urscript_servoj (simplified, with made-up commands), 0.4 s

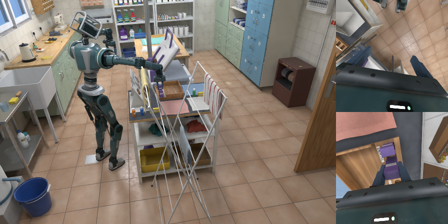R joints 86 75 -112 87 -90 64 -36, 416 -487 109, -1 -1 -100, -74 67 0, 33. L joints 107 32 -83 117 -69 97 -93, 342 83 384, 0 0 -100, 0 100 0, 110. Torso joints 487. Base. Camera -1151 -1913 1134, 65 55 -52, 63 -78 -4
right: servoj([1.5055, 1.3029, -1.9597, 1.5148, -1.5704, 1.1257, -0.6210])
right: rq_move(178)
left: servoj([1.8753, 0.5641, -1.4478, 2.0458, -1.2082, 1.7007, -1.6195])
left: rq_move(0)
set_torso([0.487])
set_base([0.000, 0.000, 0.0000])

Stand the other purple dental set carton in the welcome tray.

right: servoj([1.4734, 1.2843, -1.9667, 1.4882, -1.5707, 1.0881, -0.6282])
right: rq_move(184)
